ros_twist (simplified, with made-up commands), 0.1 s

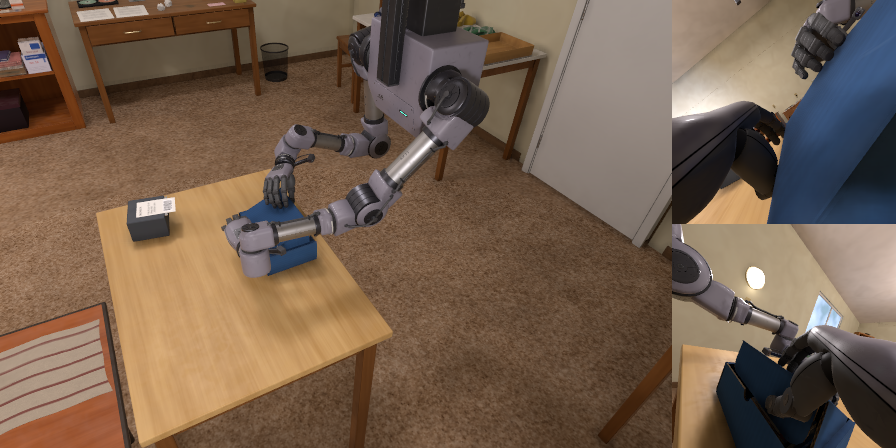R 392 -52 871, 18 68 -71, 57 52 64, 45, tips 17 17 124, 23 77 125, 5 77 125, -13 77 122, -35 80 110. L 539 -41 804, -5 -62 -79, 0 79 -62, 60, tips 15 -9 125, 24 -85 125, 5 -84 125, -14 -85 122, -36 -84 110. Base. Camera 763 985 1702, -35 -68 -64, -89 45 2

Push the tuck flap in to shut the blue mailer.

right_twist: {linear: {x: -0.004, y: -0.007, z: -0.009}, angular: {x: -0.09, y: 0.11, z: -0.01}}
right_gripper: {position: 0.044}
right_thumb: {thumb_x: 0.016, thumb_y: 0.078, thumb_z: -0.008}
right_index: {index_x: 0.000, index_y: 0.000, index_z: -0.010}
right_middle: {middle_x: 0.000, middle_y: 0.017, middle_z: 0.001}
right_ring: {ring_x: 0.002, ring_y: -0.009, ring_z: 0.000}
right_little: {little_x: -0.007, little_y: 0.017, little_z: -0.001}
left_twist: {linear: {x: 0.000, y: 0.000, z: 0.000}, angular: {x: 0.00, y: 0.00, z: 0.00}}
left_gripper: {position: 0.060}
left_thumb: {thumb_x: 0.000, thumb_y: 0.000, thumb_z: 0.000}
left_index: {index_x: 0.000, index_y: 0.000, index_z: 0.000}
left_middle: {middle_x: 0.000, middle_y: 0.000, middle_z: 0.000}
left_ring: {ring_x: 0.000, ring_y: 0.000, ring_z: 0.000}
left_little: {little_x: 0.000, little_y: 0.000, little_z: 0.000}
cmd_vel: {linear: {x: 0.000, y: 0.000}, angular: {z: 0.00}}
